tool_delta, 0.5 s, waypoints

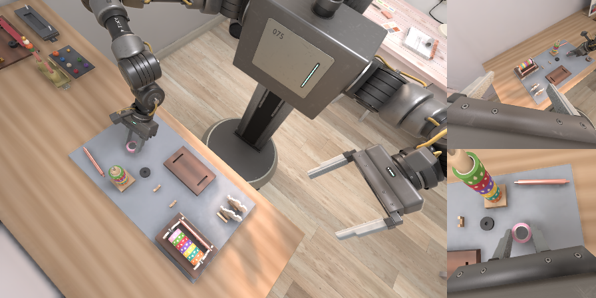R -180 721 325, -28 86 -41, -83 0 56, 37. L 260 371 84, -72 64 -26, -11 27 96, 110. Camera 1566, 16 89 42, 98 -18 0

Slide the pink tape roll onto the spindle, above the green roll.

R584478421500500499498 L499500500
